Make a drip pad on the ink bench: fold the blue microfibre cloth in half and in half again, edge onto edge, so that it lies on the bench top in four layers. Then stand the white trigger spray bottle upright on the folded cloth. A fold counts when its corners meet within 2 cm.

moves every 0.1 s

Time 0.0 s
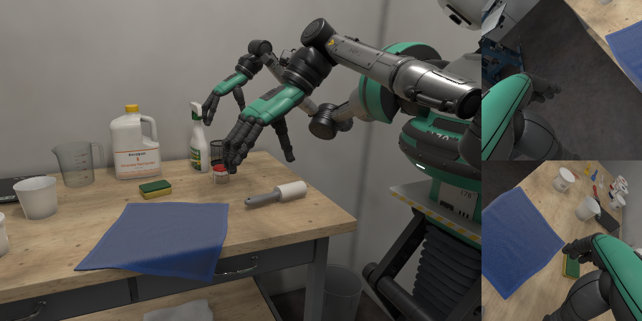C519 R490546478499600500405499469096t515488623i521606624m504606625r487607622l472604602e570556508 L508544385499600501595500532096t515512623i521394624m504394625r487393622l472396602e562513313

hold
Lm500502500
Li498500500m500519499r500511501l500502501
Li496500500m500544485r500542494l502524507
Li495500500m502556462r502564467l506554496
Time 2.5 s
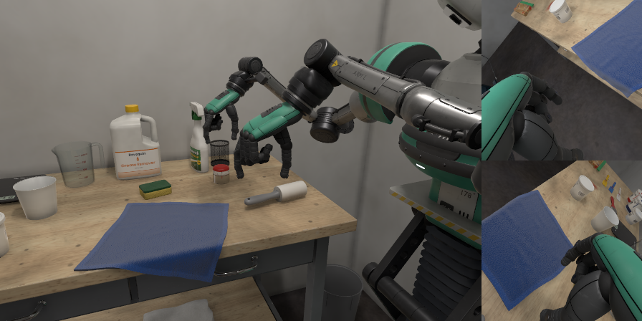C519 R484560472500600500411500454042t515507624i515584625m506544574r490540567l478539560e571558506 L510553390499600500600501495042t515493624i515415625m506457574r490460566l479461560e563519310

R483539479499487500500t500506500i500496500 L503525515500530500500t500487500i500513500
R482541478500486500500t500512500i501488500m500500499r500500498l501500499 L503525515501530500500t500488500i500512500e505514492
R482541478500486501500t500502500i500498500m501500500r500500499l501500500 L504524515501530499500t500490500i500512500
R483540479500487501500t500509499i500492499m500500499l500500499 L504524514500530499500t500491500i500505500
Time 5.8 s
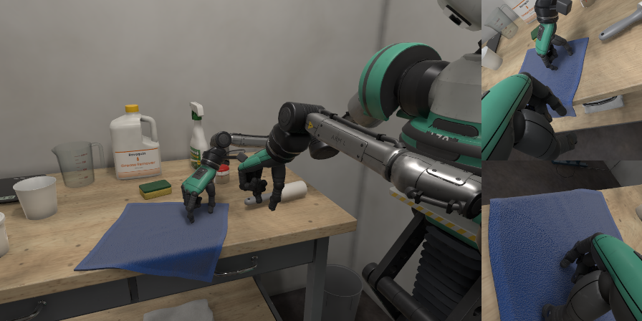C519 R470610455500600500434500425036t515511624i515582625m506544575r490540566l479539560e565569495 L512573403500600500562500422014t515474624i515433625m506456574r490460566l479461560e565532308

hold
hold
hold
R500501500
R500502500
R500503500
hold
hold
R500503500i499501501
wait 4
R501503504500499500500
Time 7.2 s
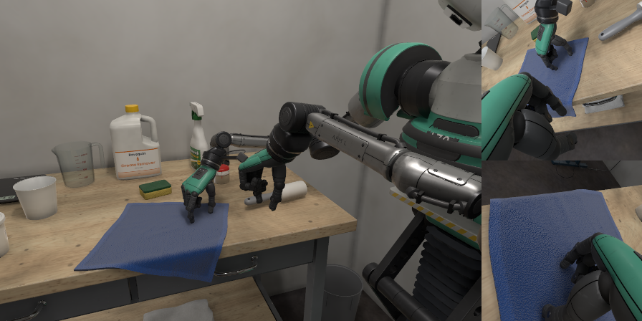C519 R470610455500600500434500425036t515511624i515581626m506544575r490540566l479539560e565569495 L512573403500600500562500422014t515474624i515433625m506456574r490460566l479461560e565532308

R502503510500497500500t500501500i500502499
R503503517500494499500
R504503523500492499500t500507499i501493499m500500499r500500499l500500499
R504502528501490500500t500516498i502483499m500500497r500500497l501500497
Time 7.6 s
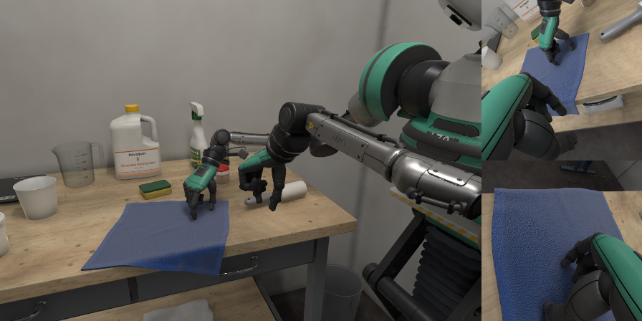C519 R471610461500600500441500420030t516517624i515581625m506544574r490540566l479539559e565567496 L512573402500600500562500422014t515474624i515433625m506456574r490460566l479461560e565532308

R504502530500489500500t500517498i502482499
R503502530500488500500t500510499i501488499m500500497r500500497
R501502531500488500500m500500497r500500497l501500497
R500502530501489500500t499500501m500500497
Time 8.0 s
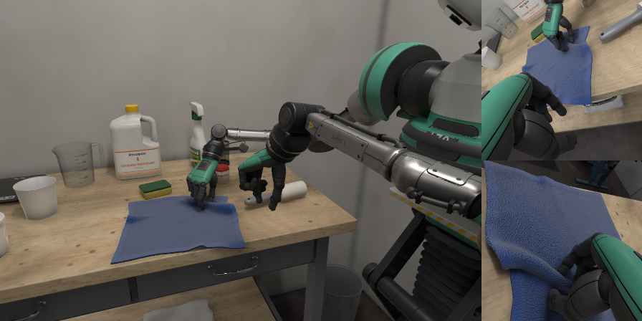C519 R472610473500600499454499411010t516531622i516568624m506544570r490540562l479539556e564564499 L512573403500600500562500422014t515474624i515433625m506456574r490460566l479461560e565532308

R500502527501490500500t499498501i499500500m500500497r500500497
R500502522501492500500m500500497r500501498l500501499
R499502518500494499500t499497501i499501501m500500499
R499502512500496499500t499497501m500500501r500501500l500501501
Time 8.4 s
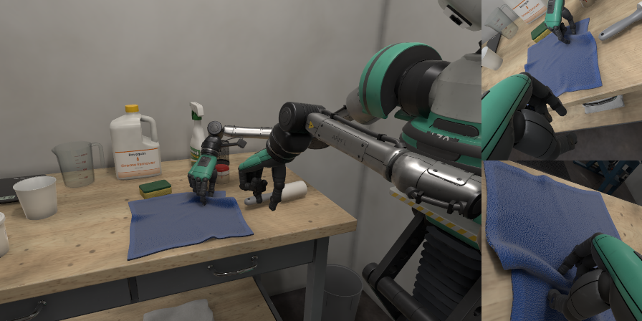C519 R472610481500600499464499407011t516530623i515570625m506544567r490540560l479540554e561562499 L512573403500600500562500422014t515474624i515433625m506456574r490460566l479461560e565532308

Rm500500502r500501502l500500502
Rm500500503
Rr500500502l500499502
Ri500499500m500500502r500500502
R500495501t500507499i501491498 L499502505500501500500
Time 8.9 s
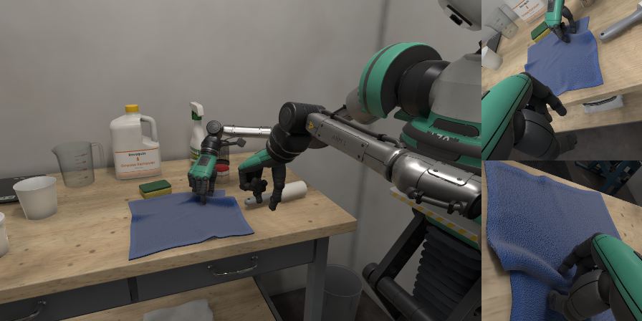C519 R472610482500600499464500407013t515529623i515570625m506543570r490541563l479539557e560561499 L512573403500600500562500422014t515474624i515433625m506456574r490460566l479461560e565532308

R500482501t502518495i503479494m500500499r500500499l500500499 L497505511500503500500
R497467495500498501500t503529488i505469488m500500497r500500497l501501498 L496507515500504500500
R494456485501497503500t502522491i503478491 L496507516500505500500
R489460469501494506500t498484505i498514505m500500505r500499503l500500502 L496509519500506501500e493501517
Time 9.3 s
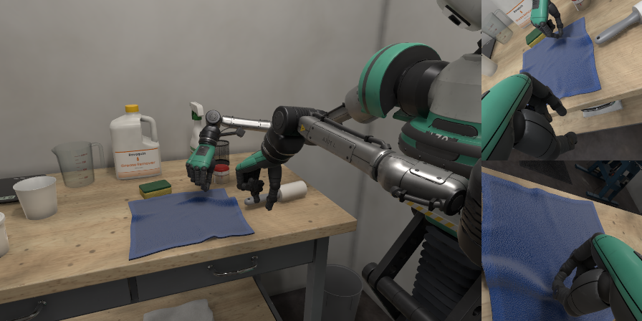C519 R471599480498600500466500406000t516543620i517553621m506543568r490541561l479540555e559558500 L511576408500600500558499419014t515474624i515433625m506456574r490460566l479461560e563534313

R485474457501492508500l500500503 L495511521500507501500
R488489467500494506500t499484504r500499503 L496508515
R494498486500497502500r500500502l500500502
L500500500501500500500
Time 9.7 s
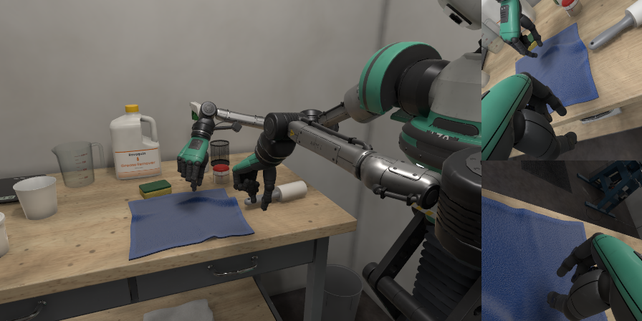C519 R466592468491600501474499404012t515528624i515566626m506543574r490540565l479540558e555558497 L509579414500600499553500415014t515474624i515433625m506456574r490460566l479461560e561534318

R501500501 L501499500
Rl500499501
hold
hold
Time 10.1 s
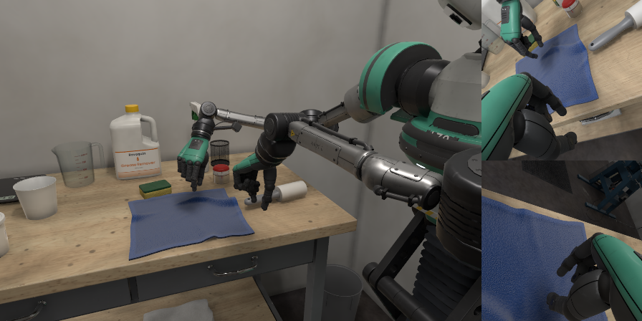C519 R466592468491600501474498403013t515526624i515567626m506543574r491540566l478539560e555558497 L509579414500600500553500415014t515474624i515433625m506456574r490460566l479461560e561534318

R496500488500498502500 L498503506500502500500
R491499475501495504500 L497506512500503500500
R486499461501492507500 L496509517500505500500
R482499453501491509500 L495509519500506500500
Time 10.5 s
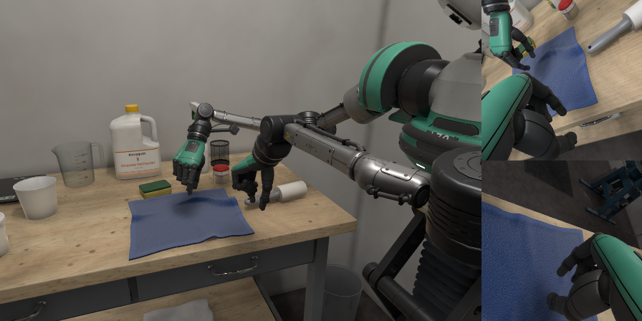C519 R463592459486599501480498402013t515526624i515567626m506543574r491540566l478539560e552559494 L508581418500600500549500413014t515474624i515433625m506456574r490460566l479461560e560536322

R480499446500490510500 L495511522500506500500
R479498443501489511500 L494512524500507500500
R478499442501488511500 L494512524500507500500
R478499443501489511500 L494511523500507501500
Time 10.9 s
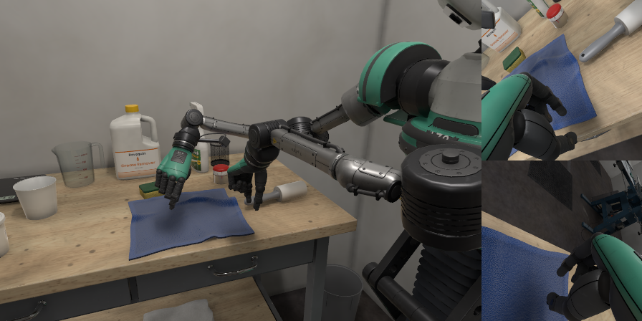C519 R454592437472596499496498400013t515526624i515567626m506543574r491540566l478539560e544561482 L506586427501600500541499409014t515474624i515433625m506456574r490460566l479461560e558538333

R480499447500490510500 L495510520501506501500
R483499452500491510500 L496509518501505500500
R487499462501492508500 L497507515500504500500
R491499473501494506500 L498505513500503501500
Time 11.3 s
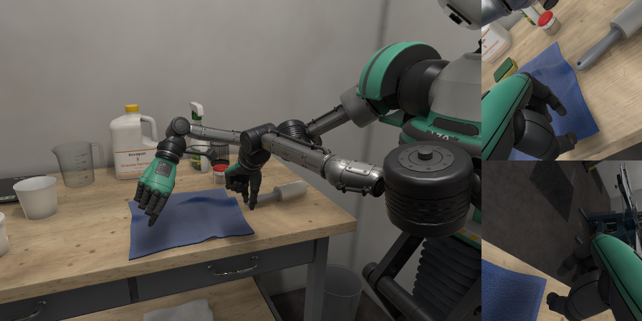C519 R446592417461592496509500400014t515526624i515567626m506543574r491540566l478539560e537561469 L504590435501600500534500406014t515474624i515433625m506456574r490460566l479461560e558540342

R495499486 L499503507500502501500
hold
hold
hold
R497504500 L500504500
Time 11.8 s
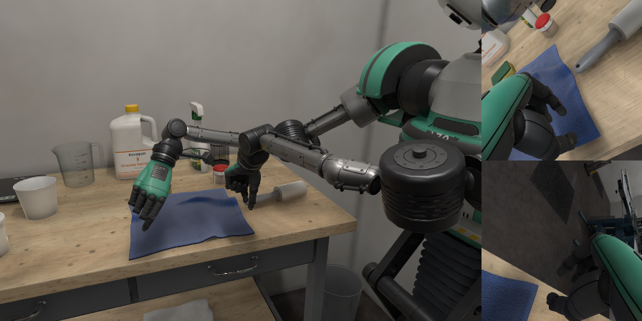C519 R444591413458591495512500401014t515526624i515567626m506543574r491540566l478539560e536560467 L504591436500600500532500405014t515474624i515433625m506456574r490460566l479461560e558540345

R492512499 L500513501
R487522499 L500523501
R484529498 L500529501
R485530498 L500531500
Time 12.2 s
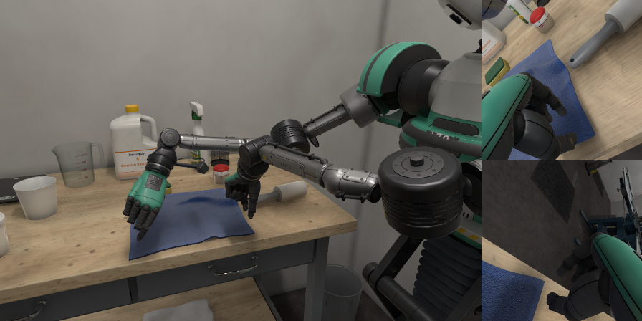C519 R440599413459591495512500401014t515526624i515567626m506543574r491540566l478539560e533559462 L503599437500600500532500405014t515474624i515433625m506456574r490460566l479461560e559544346

R489526498 L501527501
R493519499 L501520501
R496514500 L501514501
R498509501 L501510500
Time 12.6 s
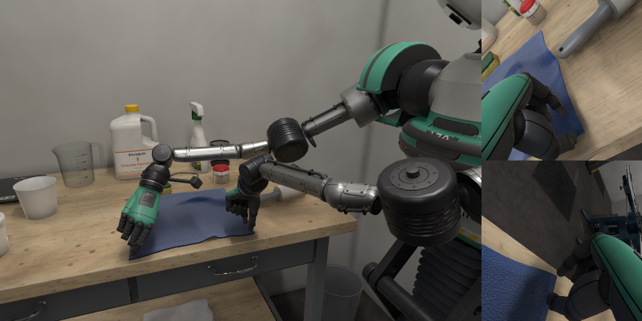C519 R436607413459591495512500401014t515526624i515567626m506543574r491540566l478539560e531556456 L504607437500600500532500405014t515474624i515433625m506456574r490460566l479461560e561548349

R499507500 L500508499
R499505499 L500506500
R499504499 L500505500
R499504500 L500505500
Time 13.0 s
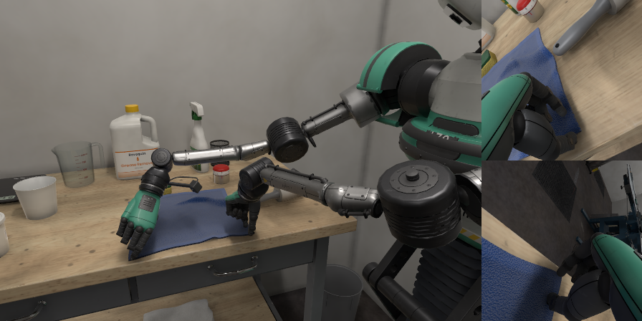C519 R436610413458591495512500401013t515526624i515567626m506543574r491540566l478539560e530556454 L504610437500600500532500405013t515474624i515434625m506456574r490460566l479461560e562549349

R499504501 L500505499
hold
Li500498500
Ri499501500
Ri499502500
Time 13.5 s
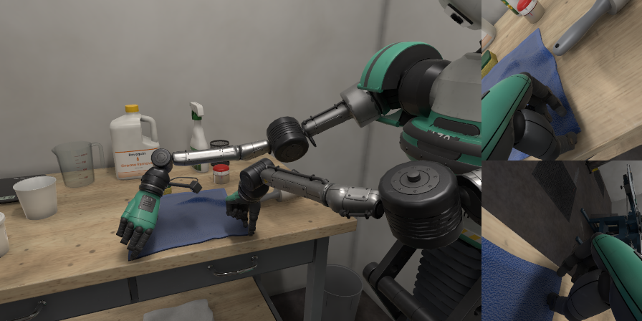C519 R435610413458591495512500401013t515527624i515567625m506543574r491540566l478539560e530556454 L504610437499600501532501405013t515474624i515434625m506456574r490460566l479461560e562550349

hold
R500504500t500505500i500495500 Lt500495500i500502501
R500504498 L501504497
R500504497i501495500 L501504496i500503501
R500504497t502505500i501494500 L501504495t500496500i501505500
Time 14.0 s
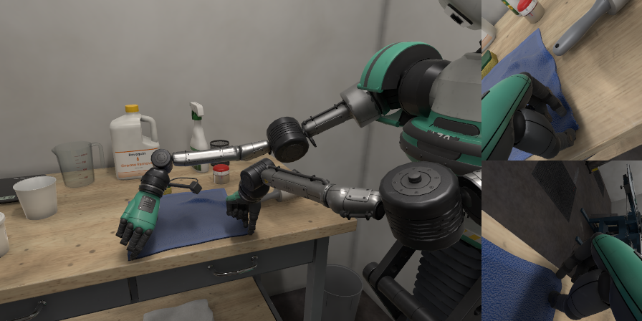C519 R436610412458591495512500401008t514530624i515563626m506543574r491540566l478539560e530556454 L504610437499600501532501405009t516469624i515433626m506457574r490460566l479461560e562550349

R500504497i501494500 L501504494t500496500i501507499
R500504497t501505500 L501504494i500503499
R500504497t501505500i501494500 L501504495t500496500
R501505497t501506500i501494500 L501504495t500496500
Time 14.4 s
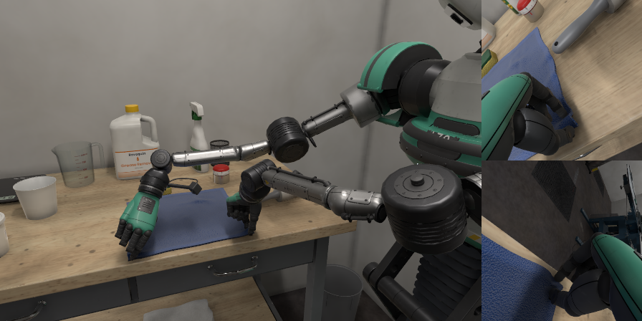C519 R435610410458591495512500401002t514533625i516557626m506543574r491540566l478539560e530556453 L504610435499600501532501405003t516464624i515436625m506456574r490460566l479461560e562550347

R501505497t501506500i501494500 L501504495
R501505497t501507500i501493499 L501504495t499496500
Rt500507499i501493498 L501504496t499496500
R501505498t501512497i502489497 L501504497t500496500i500501500
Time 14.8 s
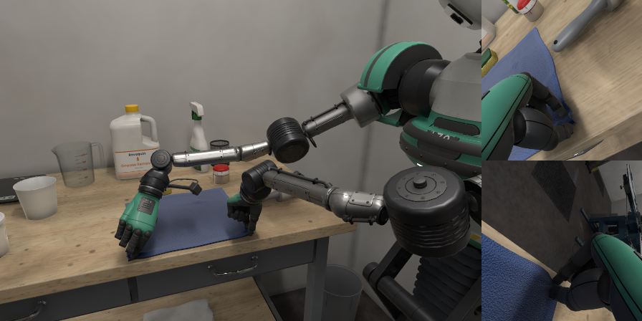C519 R436610410458590495512500401000t514536626i517552626m506543574r491540566l478539560e530556453 L505610434499600501532501405000t515460624i515435625m506456574r490460566l479461560e562550345

Rt504530487i506472486m500500497r500501498l501501498 Lt500496500
Rt507544475i510458473r500500497 Lt500495500i500501500
Rt508549469i511455466m500500497l501500497 Lt500495500
Rm500500497r500500497l500500497
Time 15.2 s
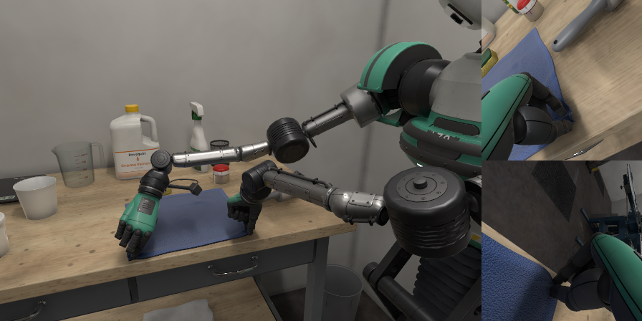C519 R436610409458590495512500401000t514537625i517551625m506543571r491540563l479540558e530556453 L505610434499600501532501405000t515456625i515435626m506456574r490460566l479461560e562550345

R500504500m500500497r500500497 Lt501493497i502509498
R501500498m500500497l500500498 L501500497t503476488i505527490m500500497r500500498l500500498
R501491496m500500497r499500497l501501498 L502491495t506460476i509542478r500500497l501500497
R502478492m500500497l501501498 L503478492500500500500t506456471i508544472m500500497
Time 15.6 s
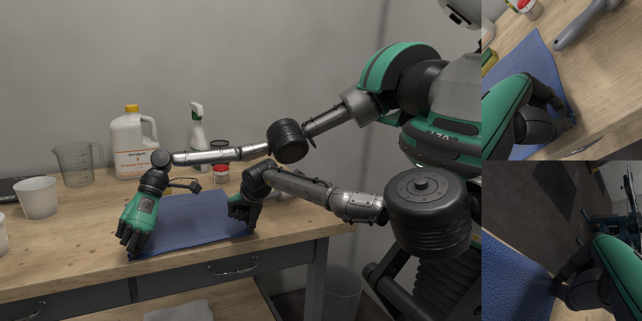C519 R436608408458591495512500401000t514539625i516552626m506544567r490540560l479540555e530556453 L505608433500600500532500405000t517453624i517438625m506456572r490460564l479461557e562550344

R504463487500500501500m500500497r500501497l500501498 L505464488501500501500m500500497r500500497l501499497
R507456482500500502500m500500497l500500498 L507457482503500503500m500500497r500500497
R509454477499500503500r500501498l500500498 L509454476505500505500i509545473m500500497l500500498
R511457472499500503500m500501498l500501498 L511457471507500507500m500500497r500500497l500500498e507490451
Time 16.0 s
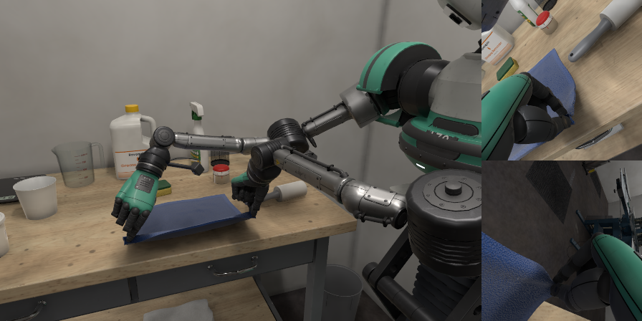C519 R439591401455589495512500401000t514539625i516552626m506544564r490541557l479540552e531557456 L508591425493600505532507406000t515451623i516436625m506456568r490460561l479460555e561546331

R511461469500500504500r499501499 L512461468509500508500m500500497l500500498e512492449
R511467471500500504500m500501499 L512468470509500508500m500500497r500499497l500499498
R509475476500500504500r500502499 L510475475507500507500m500500497l500499498
R506483484 L507483484505501505500m500500497r500499498l500499498
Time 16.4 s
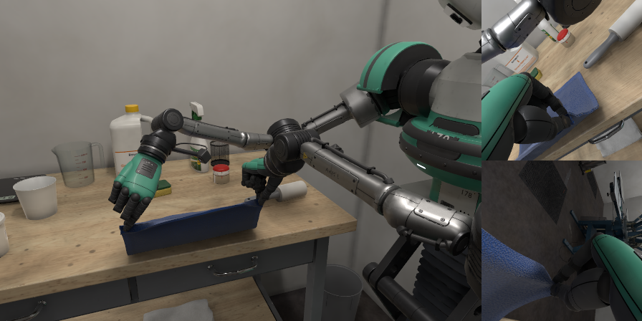C519 R442579390451587495511501401000t514539625i516552626m506545563r490542556l478542551e531557455 L511578414482597516531521407000t515451623i516436625m506456565r490459558l478459552e567544312

R502492493 L503492493r500499498
Lm500499498l500499499
Lr499499499
R500500500 Lr499498499
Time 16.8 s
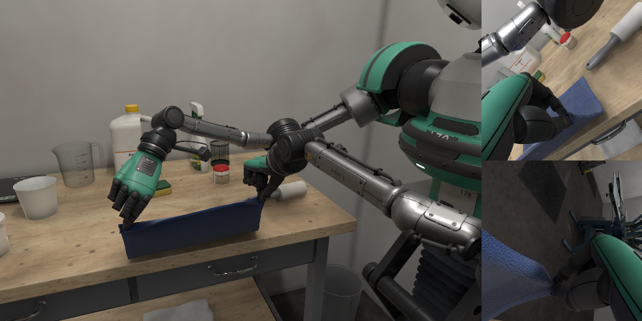C519 R443577389451587495511501401000t514539625i516552626m506545563r490543556l478542551e531556454 L512577413481597518530523407000t515451623i516436625m506455563r490458556l478458551e568544309

hold
hold
hold
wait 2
R500500500500500501500
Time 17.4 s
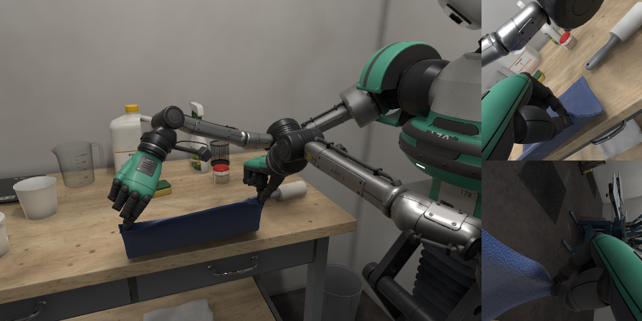C519 R443577389450587495511501401000t514539625i516552626m506545563r490543556l478542551e531557454 L512577413482597518530523407000t515451623i516436625m506455563r490457556l478458551e568544309

hold
R500500501 L500500501
R497502509 L497502508501500501500
R494506518500500501500 L493506517502500502500
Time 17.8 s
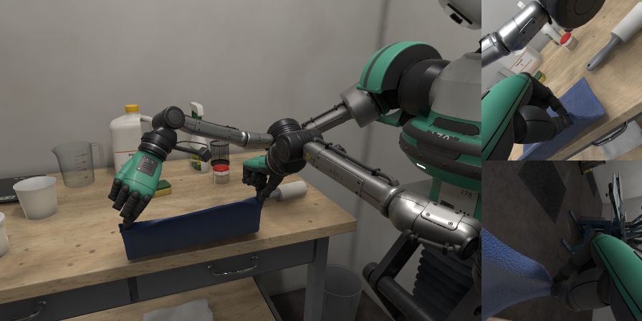C519 R442578391450586495511501401000t514539624i516552626m506545563r490543556l478542551e531557455 L511578415481596519530524407000t515451623i516436625m506455563r490457556l478458551e568544310

R491511529499500503500 L488511528503500503500
R488515537499500504500 L485514536504500504500
R487519542500500504500 L484517541505500506500
R486521543500500504500 L484520542506500507500
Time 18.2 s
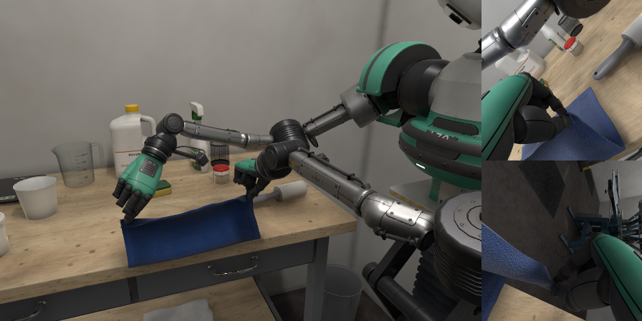C519 R437584406445584494512501401000t514539624i516553626m506545563r490543556l478542551e533559461 L505584430475594524528531409000t515450623i516436625m506455563r490457556l478458551e565548322

R487523541500500505500 L485523540507499508500e497514534
R486525541500500506500 L485526539508499509500e498512533
R487528539500500506500 L486528538509500510500e501513534
R487530537500500505500 L487530537509500510500
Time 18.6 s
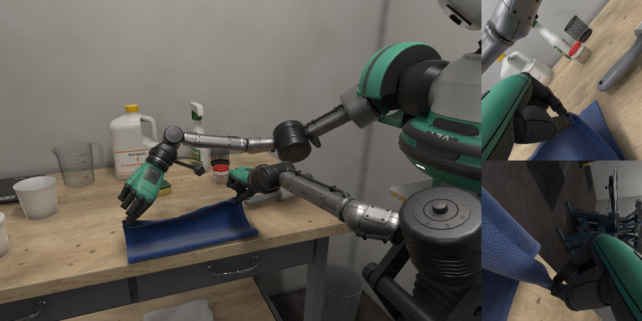C519 R431595422439579494512501401000t514539624i516553626m506545563r490543556l478542551e536561466 L498594446465587534524543413000t515450623i516436625m506455563r490457556l478458551e564553336

R489530533500500504500i511453466 L489530533507500508500
R491530528500500503500 L490530528505500506500
R493524520 L491524520503499505500e507508533
R495517512 L494517513502499503500e512515526
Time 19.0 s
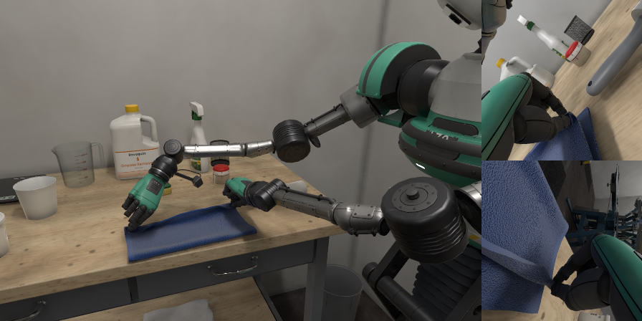C519 R428606432437577493512501401000t514540624i516553626m506545563r490543556l478542551e535560466 L494605457459582539521550416000t515450623i515435625m506455563r490457556l478458551e565556351

R498509506 L498510507e510512516
R500503502501501501500
hold
hold
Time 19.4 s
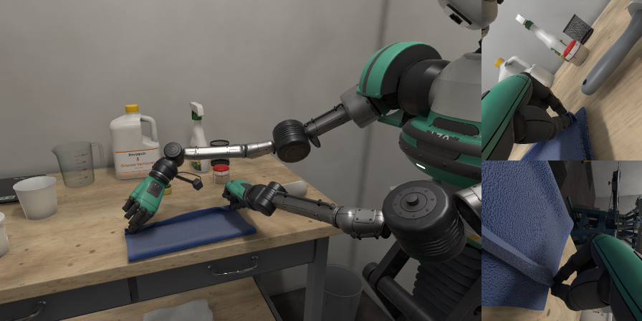C519 R427607433436576495511502401000t514540624i516553626m506545563r490543556l478542551e535560466 L494607458458582539521551416000t515450623i515435625m506455563r490457556l478458551e568559355

Rt508545471 Li509545473
R500498500t506535480i508463477m500500502r500499502l500500501 L500499500t505471482i507538481m500500502r500501502l500501501
R500497500t502511494i502489494m500499507r500497503l501498505 L500497500t501498496i502518494m500503504r500501504l501501502
R500496500t501490499i499511499m500500508r500498508 L500496500t500520501i500500499m500501509r501504507l501502507
R500496500t501487500i499516499m500500506r500499505l501498506 L500496500t500523501i500496500m500501506r500501505l501502505
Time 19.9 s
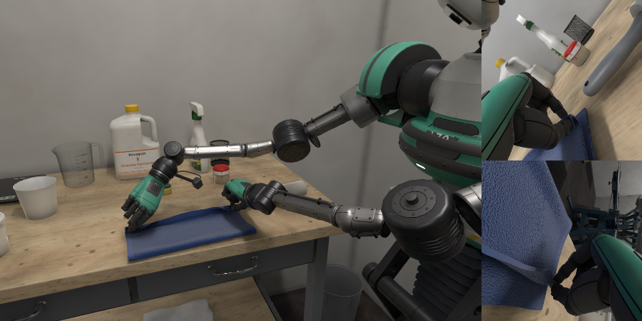C519 R427606433436577495511502401000t514536623i516556624m506544570r490540561l479540555e535560466 L494606458458582539521551416000t515460623i516439624m506457569r490460561l479460555e568559354

R500495500t501485501i498517500m500501504r500500503l500499504 L500495500t500522501i500493501m500500504l500501503
R500494500t500491501i499509501r500500502l500500503 L500494500t499511500i499495501m500500502r500500502l500500502
R500491500t500498501i500502501m500500502l500500502 L500491499t500502500m500500502r500500502
R501482500499500499500t500501500i500498500r500500502 L501482499500499500500m500500502r500500502
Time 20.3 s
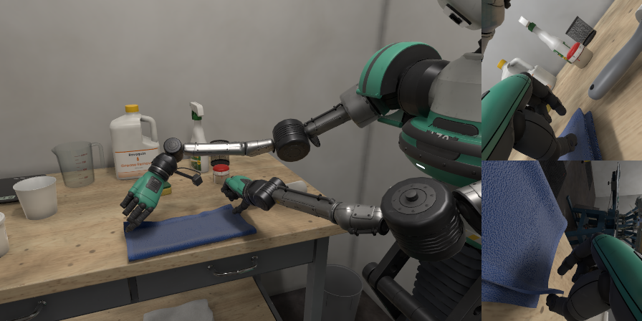C519 R427604434436577495511502401017t515525624i515569625m506545573r490540564l479539559e535560467 L494604458458582539521551416016t515476624i515432625m506457572r490460564l478460558e567558353

R504473502499501498500i500498500m500499501r500500502 L502473498501498498500m500500502r500500502l500500501
R511468506497505495500m500499501 L504470495503494495500i500501500m500500502
R518470510496509493500 L504472491504489492500e510518488
R524476514494513490500 L504478488506484490500r500500501l501500501e514522490
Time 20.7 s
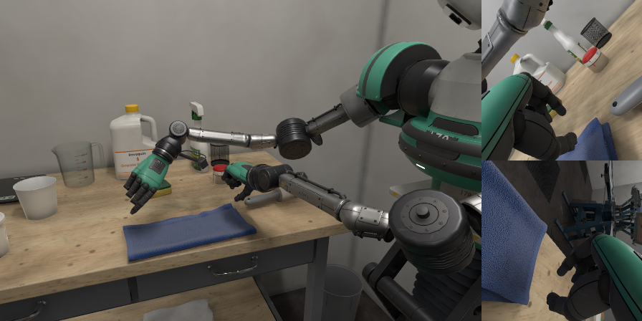C519 R431593436440580496505498400014t515526624i515568625m507544574r490540566l479539560e538560473 L495593456460583539530552420014t515474624i515432625m507457574r490460565l478460559e567560348

R529486518492517487500 L504487485507480488500e518525494
R534494521490520484500 L504496483508477486500e521526497
R535499522489521483500 L504501482508476485500e519523499
R535501521489521483500 L505502483509476485500e516517499
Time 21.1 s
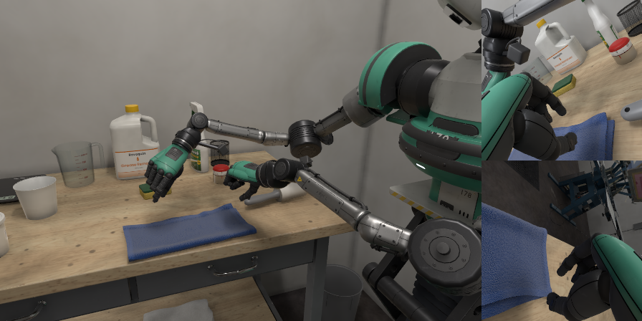C519 R447590445459591498473486405014t515526624i515568625m507543574r490540566l479539560e548564485 L497590448466587537565550443014t515474624i515433625m507457574r490460566l479460560e575569346

R534502521490521482500 L506503483509476485500e512512498
R533502521490521482500 L505502483508476485500e507507498
R533502522490521483500 L505503484508476485500e503503498
R533503522489521483500 L505503484508476485500e500500497
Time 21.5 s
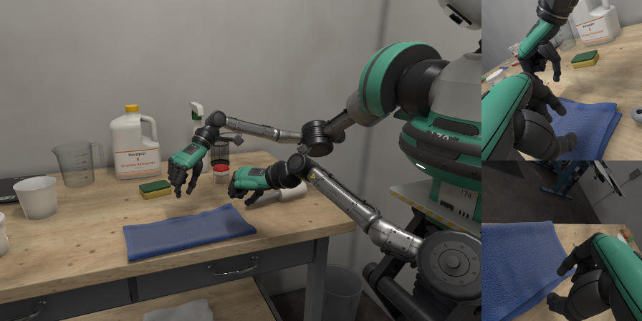C519 R461591453480598493443483419014t515526624i515568625m507543574r490540566l479539560e560566494 L499591441472588537589539475014t515474624i515433625m507457574r490460566l479460560e578573345

R534502522489521483500e529499519 L506502484508476485500e497497496
R534502522490520482500e530500516 L506503483508476485500e495495496
R535502523490520482500 L506503482509476485500e493494496
R534503522490520483500 L505502482509477485500e492492495
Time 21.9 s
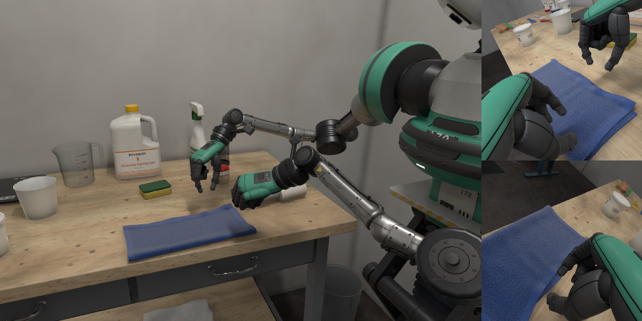C519 R476592462500598481419489442014t515526624i515568625m507543574r490540566l479539560e573567500 L502592434478589540597520511014t515474624i515433625m507457574r490460566l479460560e577571343

R533503521491519484500 L505503483508479485500e490490495
R530502519492517486500 L504502485506482487500e490488495
R524502516494513489500 L504502488505486490500e491489494
R516502511496508493500 L503501491503490494500e493491495
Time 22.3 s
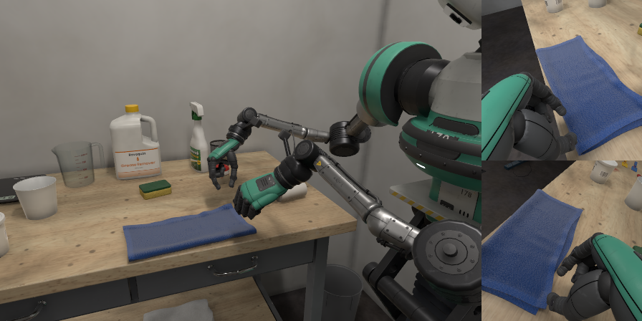C519 R487593468510595470408497460014t515526624i515568625m507543574r490540566l479539560e584569502 L503593429482588543594503533014t515474624i515433625m507457574r490460566l479460560e573567340

R508501505498504496500 L501501495501495497500e495495498
hold
hold
hold
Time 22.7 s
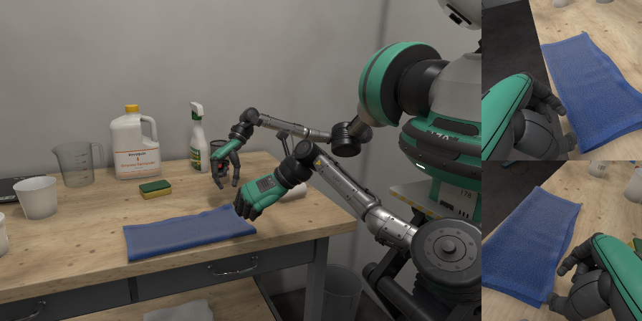C519 R489593469512594468407500464014t515526624i515568625m507543574r490540566l479539560e586569502 L504594428482588544593500537014t515474624i515433625m507457574r490460566l479460560e572566340

R495507501500501501500
R490514502500503501500
R485522503499504502500
R483526504499505503500
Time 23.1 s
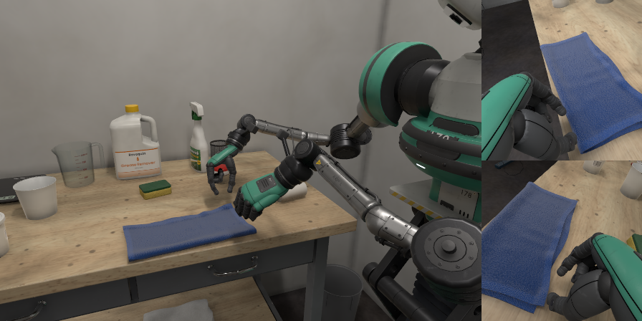C519 R484599470509594467406498467014t515526624i515568625m507543574r490540566l479539560e585570500 L504593428482588544593500537014t515474624i515433625m507457574r490460566l479460560e572566340

R485529504499505503500
R489527502500504502500
R495522501500502502500
R498515500
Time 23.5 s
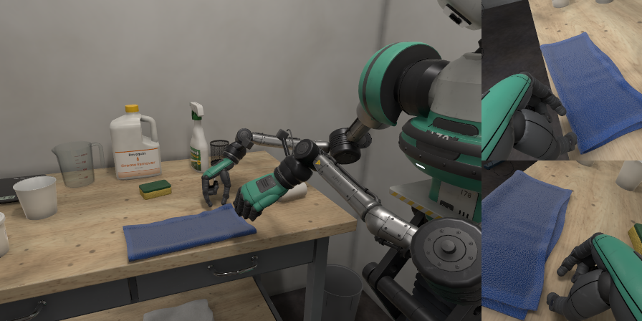C519 R480610471505594466404495471014t515526624i515568625m507543574r490540566l479539560e584574497 L504593428482588543593500537014t515474624i515433625m507457574r490460566l479460560e572566340

R501508499
R503502498500501500500
R505501497
R507501496
